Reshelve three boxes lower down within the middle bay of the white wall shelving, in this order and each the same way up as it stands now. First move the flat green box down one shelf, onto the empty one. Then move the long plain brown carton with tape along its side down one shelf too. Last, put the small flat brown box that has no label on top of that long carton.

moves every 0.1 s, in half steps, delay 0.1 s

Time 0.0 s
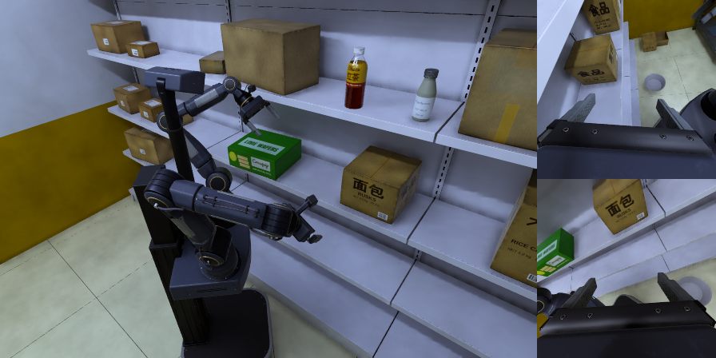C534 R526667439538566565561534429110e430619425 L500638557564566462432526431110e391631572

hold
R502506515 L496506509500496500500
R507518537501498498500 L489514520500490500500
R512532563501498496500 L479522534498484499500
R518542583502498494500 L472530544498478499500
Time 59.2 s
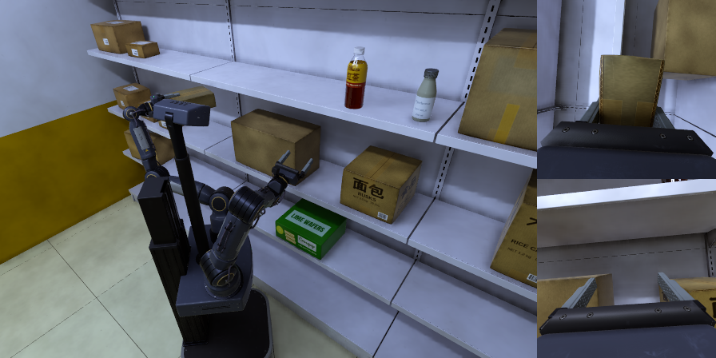C534 R531669548560462570576500435110e481650442 L393630621587500549500600500071e360703570

R501544496e500544500 L501542496e499544502
R503544497e500544500 L503542497e500544500
R501540498e500542500 L503538497e500540500
R501540498e500542500 L501536498e501540502
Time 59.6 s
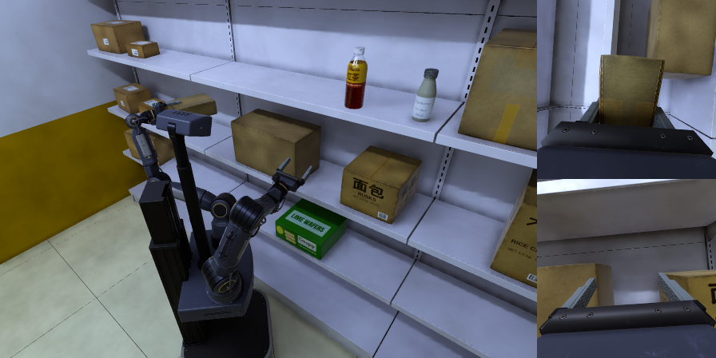C534 R531679548560462570576500435110e481659442 L393640621587500549500600500071e360712570

R501542498e500542500 L501540498e501542502
R502538499e498542499 L501536498e502538501
R501530498e493540496 L501528496e504528501
R501520496e493528496 L501516496e504520501
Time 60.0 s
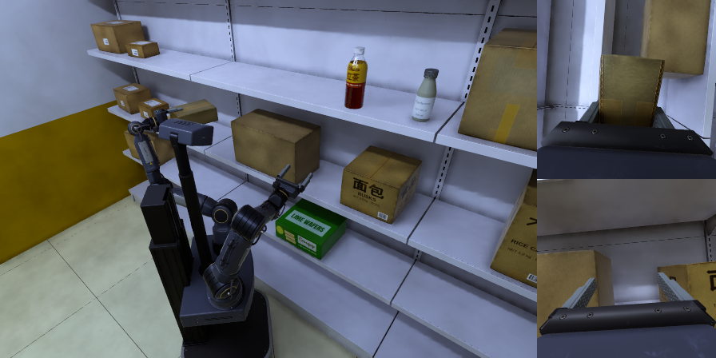C534 R531687548560462570576500435110e480668442 L393648621587500549500600500071e361721570

hold
L502500499
L501500498
hold
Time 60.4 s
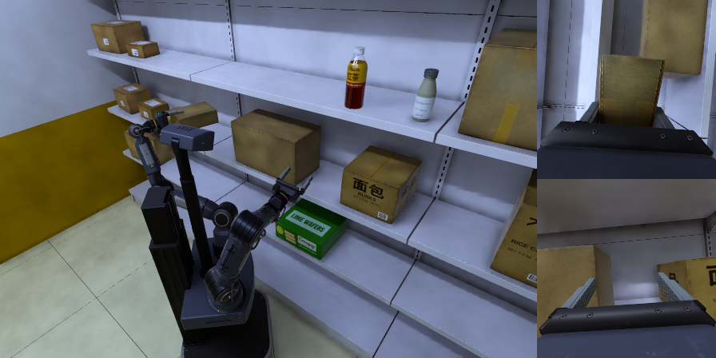C534 R531690548560462570576500435110e479671441 L393651621587500550500600500071e361723570

hold
L526498494
L552496491501498498500
L580496488501496498500
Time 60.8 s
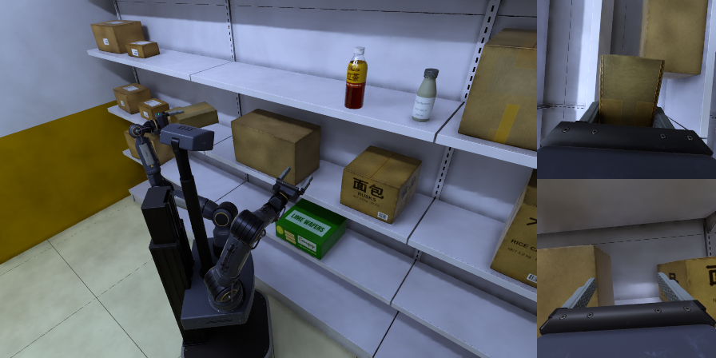C534 R531690548560462570576500435110e479671442 L394651621587500550500600500071e361724570

L595498485500494500500e493512486
L602502483502492501500
L602502483502490499500
R501500498 L605502484501488498500
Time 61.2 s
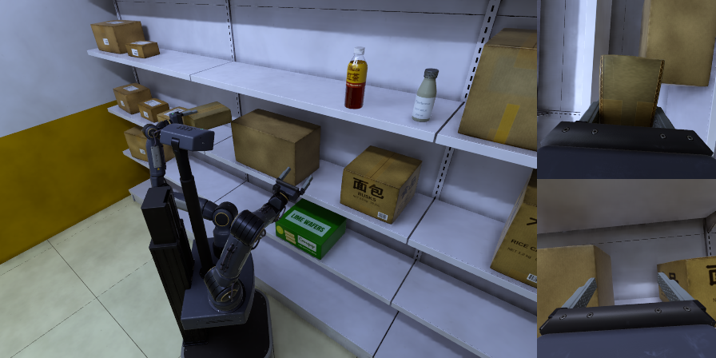C534 R531690548560463570576500435110e479672442 L413651619584500554500600500071e360726568

L605502484500490500500e502476476
L605502484500490500500e506464469
L603502486501490498500e509458467
L595502485501490498500
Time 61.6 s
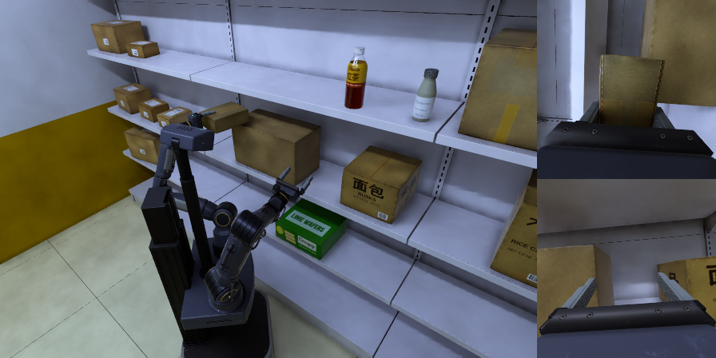C534 R531690548560462570576500435110e479672442 L436652616580500561500600500071e360722563

L594502487502490499500
L586500487502490499500
L580500488500492500500
L573502488500492500500e530444462
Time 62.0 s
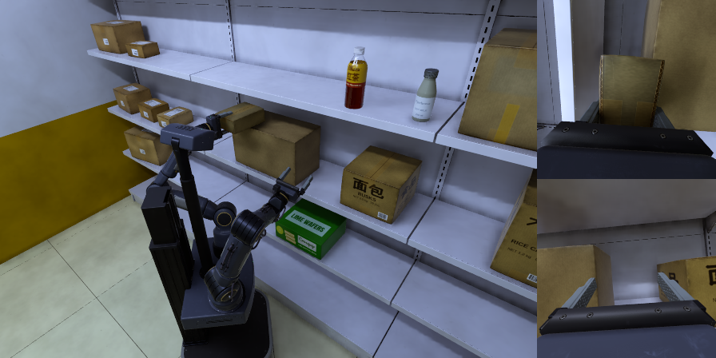C534 R531690548560462570576500435110e480671442 L455653614575499567500600500071e363711556

L571502490502492499500e533446459
L565502490502492499500e533450461
L556504492501494498500e533456469
L547508494501496498500e528466472
